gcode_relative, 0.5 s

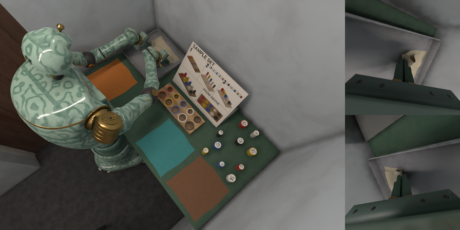R 622 8 28, 56 -9 -82, -82 11 -57, 2. L 631 196 28, 57 -7 -82, 81 -12 57, 2. Base. Camera 91 -579 1164, 24 24 -94, 70 -71 -1

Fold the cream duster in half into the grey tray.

T1 G91 G1 X-4.0 Y-0.2 Z-1.8 A0.0 B0.0 C0.0 S0.0
T2 G91 G1 X-9.0 Y1.2 Z-1.9 A0.4 B0.1 C0.0 S0.0
